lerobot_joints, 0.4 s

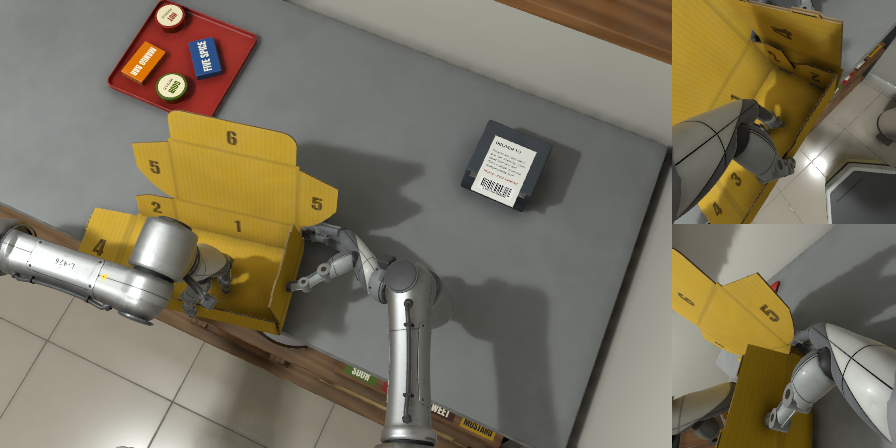R joints 45 50 -43 71 131 -62 23, 660 -196 86, -47 86 -19, 83 36 -42, 104, tips 10 -5 133, 26 124 130, 6 135 131, -14 131 125. L joints 61 16 -64 99 55 -99 73, 533 -80 50, -49 11 -87, -85 18 50, 67, tips 16 -35 133, 25 -113 135, 6 -122 132, -11 -113 131. Torso joints 748. Base. Camera 327 -431 1253, 33 16 -93, 42 -91 -1
{"right_j1.pos": 44.9, "right_j2.pos": 49.9, "right_j3.pos": -43.0, "right_j4.pos": 71.2, "right_j5.pos": 130.6, "right_j6.pos": -61.7, "right_j7.pos": 23.0, "right_grip.pos": 100, "right_thumb_x.pos": 9.6, "right_thumb_y.pos": -4.9, "right_thumb_z.pos": 132.6, "right_index_x.pos": 25.6, "right_index_y.pos": 123.6, "right_index_z.pos": 129.9, "right_middle_x.pos": 5.6, "right_middle_y.pos": 134.8, "right_middle_z.pos": 130.8, "right_ring_x.pos": -14.1, "right_ring_y.pos": 131.3, "right_ring_z.pos": 124.6, "left_j1.pos": 60.6, "left_j2.pos": 15.9, "left_j3.pos": -64.0, "left_j4.pos": 98.7, "left_j5.pos": 55.5, "left_j6.pos": -98.7, "left_j7.pos": 72.9, "left_grip.pos": 65, "left_thumb_x.pos": 16.1, "left_thumb_y.pos": -34.6, "left_thumb_z.pos": 132.6, "left_index_x.pos": 25.0, "left_index_y.pos": -113.1, "left_index_z.pos": 134.6, "left_middle_x.pos": 6.3, "left_middle_y.pos": -122.4, "left_middle_z.pos": 131.9, "left_ring_x.pos": -11.4, "left_ring_y.pos": -113.1, "left_ring_z.pos": 131.4, "t1.pos": 748.5, "forward.pos": 0.0, "left.pos": 0.0, "turn_left.pos": 0.0}

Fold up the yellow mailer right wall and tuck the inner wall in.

{"right_j1.pos": 45.0, "right_j2.pos": 49.7, "right_j3.pos": -43.0, "right_j4.pos": 70.9, "right_j5.pos": 130.6, "right_j6.pos": -61.9, "right_j7.pos": 23.0, "right_grip.pos": 100, "right_thumb_x.pos": 10.1, "right_thumb_y.pos": -4.5, "right_thumb_z.pos": 132.8, "right_index_x.pos": 25.6, "right_index_y.pos": 120.9, "right_index_z.pos": 130.3, "right_middle_x.pos": 5.6, "right_middle_y.pos": 134.9, "right_middle_z.pos": 131.2, "right_ring_x.pos": -14.1, "right_ring_y.pos": 131.4, "right_ring_z.pos": 124.5, "left_j1.pos": 60.2, "left_j2.pos": 15.2, "left_j3.pos": -63.7, "left_j4.pos": 95.5, "left_j5.pos": 58.5, "left_j6.pos": -98.4, "left_j7.pos": 70.8, "left_grip.pos": 65, "left_thumb_x.pos": 16.9, "left_thumb_y.pos": -42.1, "left_thumb_z.pos": 130.6, "left_index_x.pos": 25.5, "left_index_y.pos": -113.5, "left_index_z.pos": 134.7, "left_middle_x.pos": 8.8, "left_middle_y.pos": -136.6, "left_middle_z.pos": 129.4, "left_ring_x.pos": -11.3, "left_ring_y.pos": -113.3, "left_ring_z.pos": 131.3, "t1.pos": 747.3, "forward.pos": 0.0, "left.pos": 0.0, "turn_left.pos": 0.0}
